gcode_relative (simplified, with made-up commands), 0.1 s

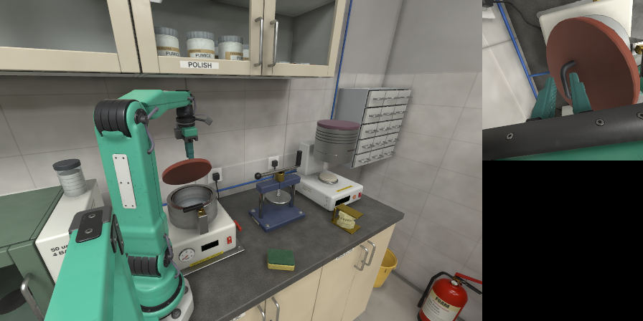R 191 300 359, 2 3 -100, 2 -100 -3, 21. Camera 24 -438 625, 44 82 -37, 88 -47 0

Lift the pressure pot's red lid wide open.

G91 G1 X19.7 Y-9.4 Z2.9 A2.1 B-3.0 C1.0 S20.7
